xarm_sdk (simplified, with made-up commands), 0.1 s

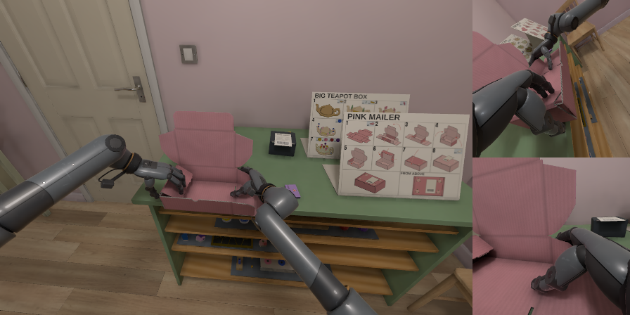R 680 -25 826, 38 66 -64, 92 -20 33, 73, tips 27 3 124, 28 94 124, 6 92 124, -16 86 121. L 616 211 855, 9 -14 -99, -19 97 -15, 66, tips 16 -6 124, 27 -87 125, 6 -89 124, -16 -88 121. Base. Camera 134 -3 1321, 82 -2 -56, -3 -100 0
right.set_servo_cartesian([680.3, -25.0, 825.6, 152.5, -43.5, 97.3])
right.set_gripper_position(646)
right.move_thumb(27.2, 3.4, 124.1)
right.move_index(27.9, 94.0, 124.2)
right.move_middle(5.6, 91.8, 124.5)
right.move_ring(-16.1, 86.5, 121.1)
left.set_servo_cartesian([615.7, 211.0, 855.2, -171.3, 3.4, -168.3])
left.set_gripper_position(583)
left.move_thumb(16.3, -5.6, 123.9)
left.move_index(27.2, -87.2, 124.5)
left.move_middle(5.6, -88.8, 124.3)
left.move_ring(-16.3, -88.4, 121.2)
base.move(0.0, 0.0, 0.0)

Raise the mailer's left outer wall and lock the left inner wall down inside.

right.set_servo_cartesian([684.4, -24.5, 808.1, 152.2, -42.2, 96.9])
right.set_gripper_position(660)
right.move_thumb(16.9, 1.3, 123.6)
right.move_index(27.9, 91.8, 124.5)
right.move_middle(5.6, 92.0, 124.5)
right.move_ring(-16.4, 86.2, 121.2)
left.set_servo_cartesian([628.0, 216.9, 842.2, -173.3, 1.0, -176.9])
left.set_gripper_position(574)
left.move_thumb(16.2, -5.8, 124.4)
left.move_index(27.2, -87.4, 124.5)
left.move_middle(5.6, -87.1, 124.4)
left.move_ring(-16.4, -88.3, 121.3)
